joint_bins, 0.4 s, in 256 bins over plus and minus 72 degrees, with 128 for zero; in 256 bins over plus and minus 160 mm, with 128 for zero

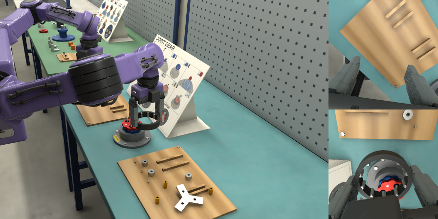R joints 123 42 59 104 84 93 -78, 496 -178 968, 0 -1 -100, -97 -23 0, 91. L joints 113 56 79 124 -39 -109 -37, 403 173 992, 0 0 -100, 66 -76 0, 76. Torso joints 710. Base. Camera 134 -986 1490, 41 77 -48, 90 -44 6

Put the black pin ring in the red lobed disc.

123 119 132 129 128 123 144 227 128 128 128 128 128 128 128 207 128 128 128 128
